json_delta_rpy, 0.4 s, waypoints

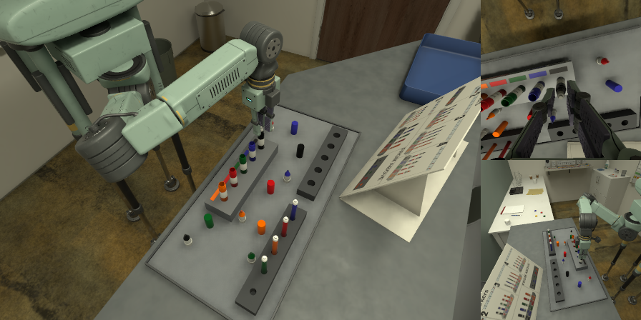R 560 173 132, 0 0 -100, 0 100 0, 19. Base. Camera 934 -261 707, -46 42 -78, 73 69 -5

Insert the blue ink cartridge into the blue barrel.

{"arm": {"position": {"x": 0.4, "y": -0.1, "z": -0.5}, "grip": 0.21}, "base": {"forward": -0.2, "left": -0.1, "turn_left": 0.0}}
